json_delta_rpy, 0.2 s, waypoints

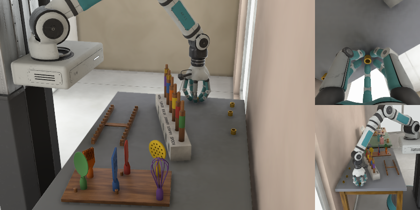R 520 378 18, 0 0 -100, 0 100 0, 32, tips 0 -24 147, 23 -7 147, 14 19 146, -14 20 147, -23 -8 146. Base. Camera 723 -1165 669, -22 89 -41, 97 24 0

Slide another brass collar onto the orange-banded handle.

{"arm": {"position": {"x": -0.7, "y": -0.3, "z": -2.2}, "rotation": {"roll": 0.0, "pitch": -0.2, "yaw": -0.2}, "index": {"index_x": -0.1, "index_y": 0.0, "index_z": 0.0}, "middle": {"middle_x": 0.3, "middle_y": -0.2, "middle_z": -0.4}, "ring": {"ring_x": -0.5, "ring_y": 0.4, "ring_z": -0.8}, "little": {"little_x": -0.1, "little_y": 0.1, "little_z": 0.0}}, "base": {"forward": -0.1, "left": -0.1, "turn_left": 0.0}}
